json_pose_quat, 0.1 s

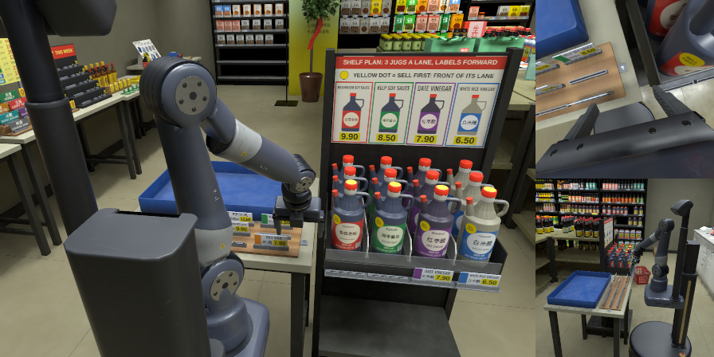R 318 -162 97, 36 -2 -93, -2 -100 2, 100. Base. Camera -480 -220 642, 89 16 -44, 16 -99 -2
{"arm": {"position": [0.318, -0.162, 0.097], "rotation": [0.009, 0.983, -0.006, 0.184], "gripper": 0.100}, "base": [0.000, 0.000, 0.000]}

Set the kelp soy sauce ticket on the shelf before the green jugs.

{"arm": {"position": [0.365, -0.119, 0.095], "rotation": [0.004, 0.982, -0.004, 0.188]}}
